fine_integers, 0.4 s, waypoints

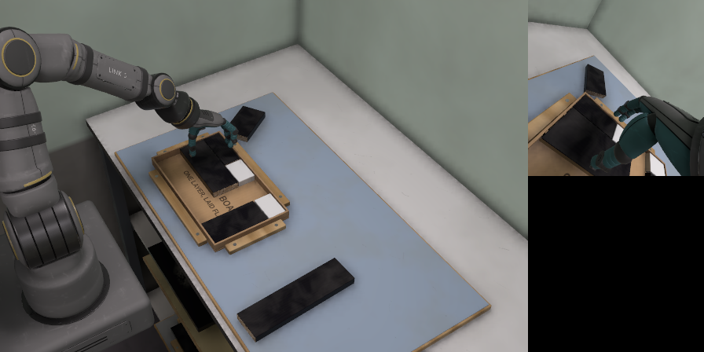R 444 188 74, 0 0 -100, 100 -10 0, 69, tips 13 -2 105, 18 80 105, 3 80 105. Base. Camera 4 -764 1007, 37 61 -70, 85 -52 -1
44379,18782,7444,-23266,-21068,-28,6913,1293,-168,10451,1791,8001,10526,324,8009,10534,0,0,0

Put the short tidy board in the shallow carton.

51993,23510,8465,-28006,-13775,-638,6938,1304,-214,10453,1787,8023,10523,331,8052,10531,1,-3,0
